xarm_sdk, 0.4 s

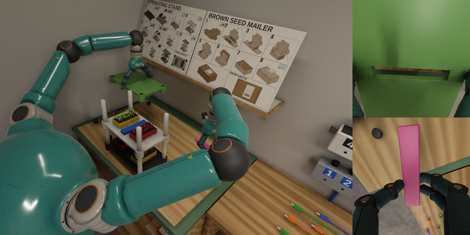R 544 -240 193, -1 0 -100, 94 -33 -1, 23, tips 0 -20 145, 12 20 146, -12 21 147. L 600 291 257, 0 0 -100, -100 -1 0, 126, tips 0 90 135, 12 -90 135, -12 -91 135. Base. Camera -32 -547 768, 63 54 -57, 69 -72 8
right.set_servo_cartesian([543.8, -240.0, 193.2, -179.7, 0.2, 70.5])
right.set_gripper_position(155)
right.move_thumb(0.0, -19.6, 145.2)
right.move_index(11.5, 20.5, 146.5)
right.move_middle(-11.5, 20.6, 146.5)
left.set_servo_cartesian([600.2, 291.2, 257.0, 180.0, -0.2, -89.6])
left.set_gripper_position(850)
left.move_thumb(0.0, 90.2, 135.2)
left.move_index(11.5, -90.4, 135.3)
left.move_middle(-11.5, -90.7, 135.2)
base.move(0.0, 0.0, 0.0)

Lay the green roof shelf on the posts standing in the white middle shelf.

right.set_servo_cartesian([543.4, -240.3, 193.5, -179.7, 0.2, 70.5])
right.set_gripper_position(58)
right.move_thumb(0.0, -4.9, 139.4)
right.move_index(11.5, 8.3, 142.3)
right.move_middle(-11.5, 8.6, 142.6)
left.set_servo_cartesian([572.0, 227.0, 306.5, 179.9, -0.1, -89.7])
left.move_thumb(0.0, 52.5, 147.9)
left.move_index(11.5, -61.3, 147.0)
left.move_middle(-11.5, -59.7, 148.2)
